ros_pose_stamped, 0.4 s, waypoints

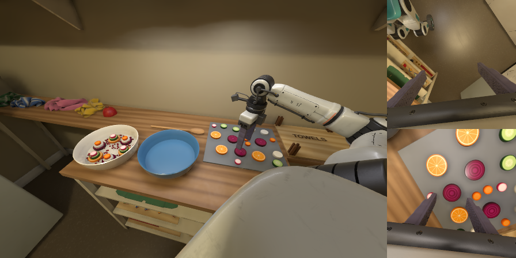R 292 -524 934, 0 0 -100, 3 -100 0, 74. L 304 447 1235, 0 0 -100, 0 100 0, 128. Base. Head -43 38. Camera 133 -59 1345, 58 -54 -61, -68 -73 0
right_pose: {position: {x: 0.2915, y: -0.5239, z: 0.9345}, orientation: {x: -1.000, y: -0.014, z: -0.001, w: 0.000}}
right_gripper: {position: 0.0736}
left_pose: {position: {x: 0.3042, y: 0.4468, z: 1.2347}, orientation: {x: -0.001, y: 1.000, z: 0.000, w: 0.001}}
left_gripper: {position: 0.1280}
base: {forward: 0.0000, left: 0.0000, turn_left: 0.000}
head: {pan: -0.752, tilt: 0.660}

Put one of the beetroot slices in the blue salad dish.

right_pose: {position: {x: 0.2928, y: -0.5260, z: 0.8723}, orientation: {x: -1.000, y: -0.014, z: -0.001, w: 0.001}}
left_pose: {position: {x: 0.3041, y: 0.4468, z: 1.2348}, orientation: {x: -0.001, y: 1.000, z: 0.000, w: 0.001}}
head: {pan: -0.750, tilt: 0.660}
